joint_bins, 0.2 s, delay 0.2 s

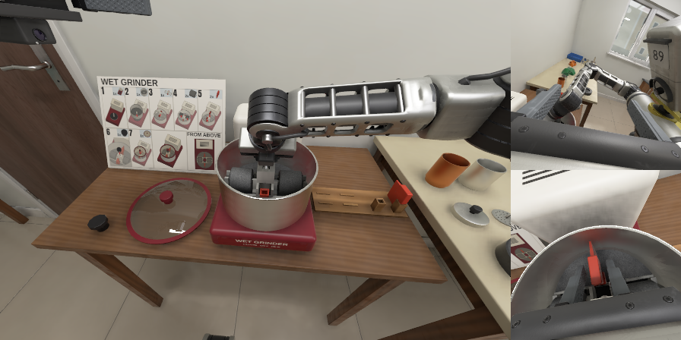R joints 98 15 -98 100 -119 81 91, 506 4 149, 57 -1 -82, -2 -100 0, 34. L joints 54 47 -3 110 -45 78 -18, 344 163 451, -4 -100 -7, -99 3 12, 110. Torso joints 307. Base. Head 4 42. Camera 124 6 446, 74 5 -67, 7 -100 0

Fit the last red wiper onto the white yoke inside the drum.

133 129 133 128 135 132 123 79 128 128 128 128 128 128 128 255 128 128 128 128 128 128
